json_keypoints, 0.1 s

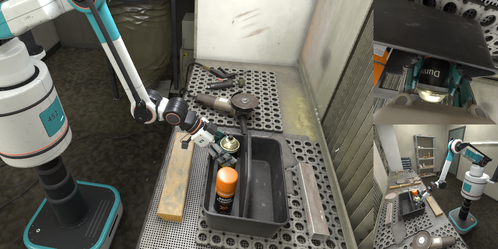R 830 -42 136, 76 0 -65, 0 100 0, 66. Camera 793 -729 866, -13 74 -66, 99 17 0
{"arm": {"points": [739.0, -41.5, 214.8, 829.7, -84.6, 136.4, 829.7, 1.0, 136.0]}}

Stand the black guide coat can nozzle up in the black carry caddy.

{"arm": {"points": [740.9, -41.9, 212.8, 831.0, -100.2, 133.8, 830.9, 15.6, 133.1]}}
